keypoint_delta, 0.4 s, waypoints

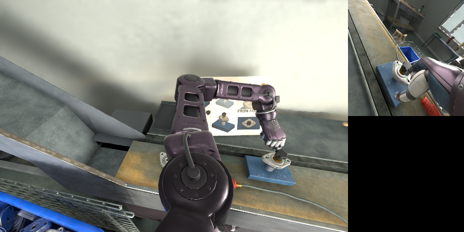R 375 445 335, 13 99 4, 33 0 -94, 33, tips 13 6 104, 11 66 105, 6 37 62, -9 34 56, -18 34 49. Base. Head -72 42. Camera 577, 0 67 74, 100 0 0

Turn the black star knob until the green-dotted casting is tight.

R505501500498500505502500497t500500500i503504501m500500500r500500499l500500499 B500500500 E500500
